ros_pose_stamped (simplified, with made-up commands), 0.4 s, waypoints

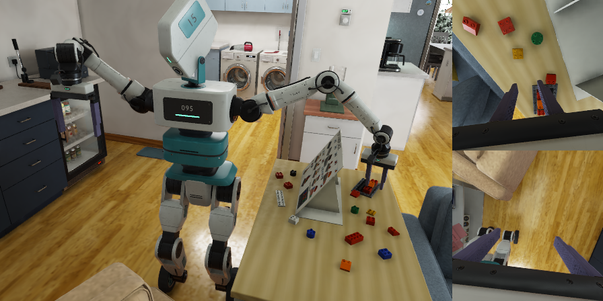R 407 -303 393, 0 0 -100, 0 -100 0, 128. L -21 788 113, -23 11 -97, -38 -93 -2, 47. Base. Camera 1327 422 812, -89 -20 -41, -23 97 3
right_pose: {position: {x: 0.4068, y: -0.3030, z: 0.3932}, orientation: {x: 1.000, y: -0.001, z: 0.000, w: 0.000}}
right_gripper: {position: 0.1280}
left_pose: {position: {x: -0.0215, y: 0.7878, z: 0.1127}, orientation: {x: -0.974, y: 0.189, z: 0.124, w: 0.034}}
left_gripper: {position: 0.0465}
base: {forward: 0.0000, left: 0.0000, turn_left: 0.000}

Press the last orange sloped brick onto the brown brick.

right_pose: {position: {x: 0.4069, y: -0.3029, z: 0.3932}, orientation: {x: 1.000, y: -0.001, z: 0.000, w: 0.000}}
left_pose: {position: {x: 0.1216, y: 0.7547, z: 0.0960}, orientation: {x: -0.983, y: 0.165, z: 0.081, w: 0.024}}
base: {forward: -0.0001, left: 0.0001, turn_left: 0.001}
